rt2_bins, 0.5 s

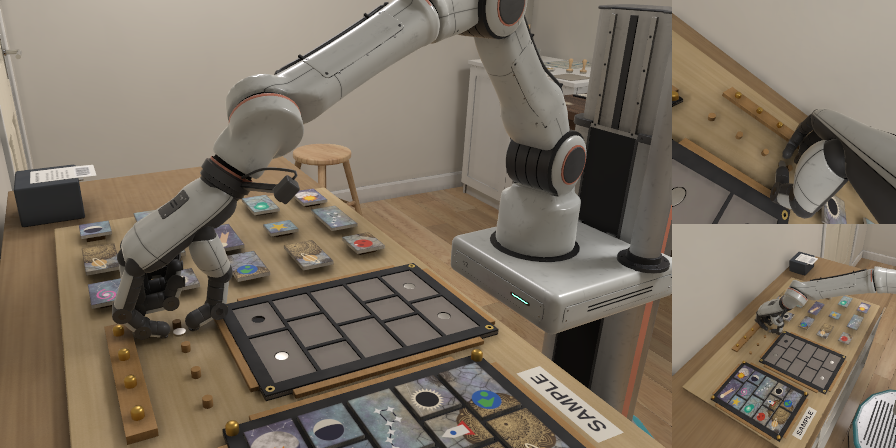R 794 140 15, 0 0 -100, 100 -3 0, 6, tips 24 47 154, 25 87 156, 9 61 105, -14 57 94, -30 56 85. Base. Camera 910 820 442, -41 -82 -39, -89 45 0

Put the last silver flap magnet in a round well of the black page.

0 128 129 127 128 128 128 246 128 129 129 128 127 129 128 128 128 128 128 128 128 128 128 128 128 128
